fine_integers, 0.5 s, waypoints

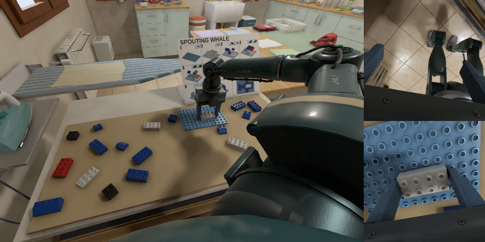R 385 -512 858, 1 -1 -100, -53 -85 0, 69. L 301 282 1124, 0 0 -100, 0 -100 0, 110. Base. Head -45 43. Camera 88 -59 1310, 52 -52 -68, -71 -71 0
38522,-51177,85802,30182,-8623,145,6853,30082,28167,112445,31415,-2,-8,11000,0,0,0,-7868,7434

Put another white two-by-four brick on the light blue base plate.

38588,-50961,87344,30294,-8524,124,7347,30060,28187,112527,31415,-2,4,11000,-20,9,-6,-7864,7432
